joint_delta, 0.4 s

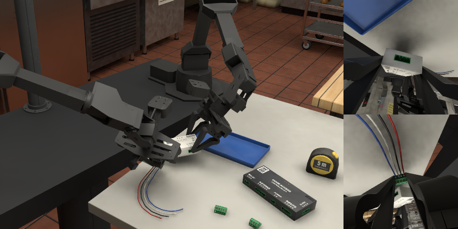R joints 48 29 86 35 52 -77, 345 -16 35, -15 52 -84, -96 -27 1, 19. L joints 36 27 89 44 69 -109, 359 93 50, -36 -53 -76, 81 -58 2, 55. Camera 931 -639 634, -58 66 -48, 74 67 3

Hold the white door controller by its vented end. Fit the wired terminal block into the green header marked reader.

R508507500500492500490 L501609337475681397490
